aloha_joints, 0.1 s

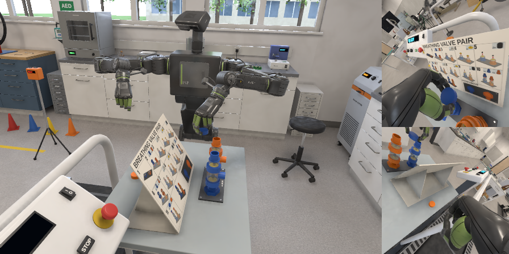R joints 83 77 -73 127 -102 66 -153, 422 -258 250, 1 -1 -100, 90 43 1, 0, tips 16 42 103, 19 51 106, 6 44 64, -10 43 57, -22 41 52. L joints 87 42 -77 97 78 -67 19, 545 117 251, -1 1 -100, -80 60 1, 34, tips 15 -21 124, 24 -71 125, 6 -70 125, -10 -43 56, -22 -42 51. Torso joints 461. Base. Camera 1455 216 692, -89 -15 -43, -18 98 3
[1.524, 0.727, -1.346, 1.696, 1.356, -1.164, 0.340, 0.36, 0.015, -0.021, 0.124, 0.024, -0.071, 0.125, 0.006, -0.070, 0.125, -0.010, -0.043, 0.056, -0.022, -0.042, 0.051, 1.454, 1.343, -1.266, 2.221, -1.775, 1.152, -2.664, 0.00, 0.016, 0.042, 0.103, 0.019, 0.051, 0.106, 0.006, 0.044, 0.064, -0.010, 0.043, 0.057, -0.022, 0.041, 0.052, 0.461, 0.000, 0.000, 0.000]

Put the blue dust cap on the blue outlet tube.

[1.544, 0.706, -1.328, 1.498, 1.454, -1.156, 0.118, 0.20, 0.017, -0.038, 0.120, 0.023, -0.063, 0.123, 0.006, -0.063, 0.123, -0.011, -0.042, 0.056, -0.022, -0.042, 0.051, 1.457, 1.342, -1.264, 2.221, -1.771, 1.156, -2.665, 0.00, 0.019, 0.051, 0.097, 0.022, 0.042, 0.100, 0.006, 0.045, 0.061, -0.010, 0.043, 0.056, -0.022, 0.042, 0.051, 0.459, 0.000, 0.000, 0.000]
